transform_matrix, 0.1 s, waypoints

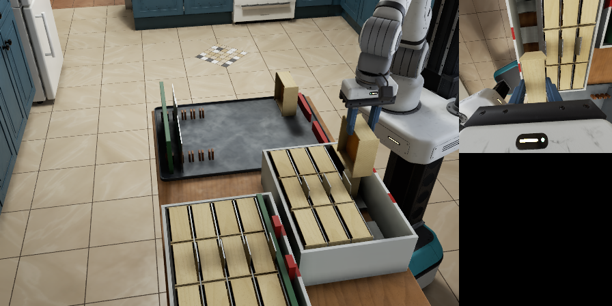R 482 238 245, 0 -1 -100, 92 -38 1, 39. Base. Camera 1212 848 876, -41 -67 -62, -85 53 0
matrix: 0.382 0.924 0.004 0.482 0.924 -0.382 -0.009 0.238 -0.007 0.007 -1.000 0.245; gripper: 0.039
base: 0.000 0.000 0.000

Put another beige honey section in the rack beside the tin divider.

matrix: 0.380 0.925 0.018 0.497 0.925 -0.380 -0.005 0.286 0.002 0.018 -1.000 0.242; gripper: 0.033
base: -0.001 0.000 0.000
